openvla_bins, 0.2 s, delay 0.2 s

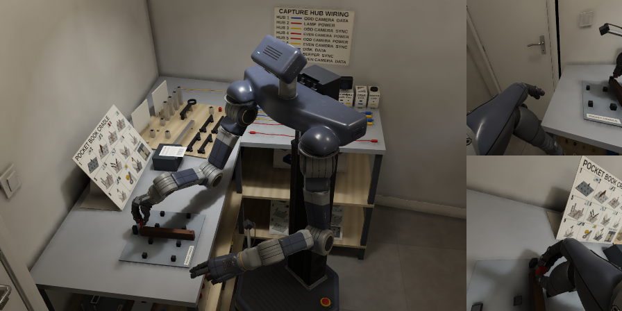R -348 250 1679, -8 89 46, -76 -35 55, 9, tips 15 35 123, 23 60 125, 6 59 124, -10 42 56, -22 42 51. L -76 370 1429, -41 43 80, 87 -6 48, 96, tips 15 12 123, 23 -106 124, 6 -106 125, -10 -40 66, -21 -39 60. Base. Camera 1260, -5 -80 -60

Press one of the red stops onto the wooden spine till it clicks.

128 129 128 132 128 127 0 128 128 128 128 128 128 128 128 128 128 128 128 128 128 128 128 128 128 128 128 128 255 128 128 128 128 128 128 128 128 128 128 128 128 128 128 128 128 128 128
